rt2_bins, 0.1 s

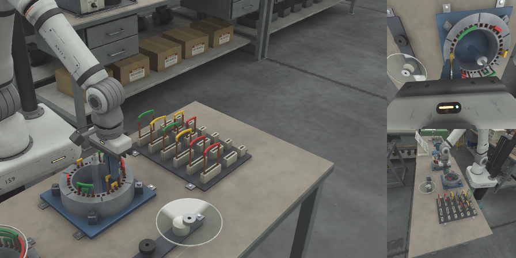R 479 120 979, 0 1 -100, -99 -11 0, 4. Camera 1246 -345 1675, -60 59 -54, 68 73 3

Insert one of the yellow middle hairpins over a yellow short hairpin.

0 127 128 123 128 128 128 255
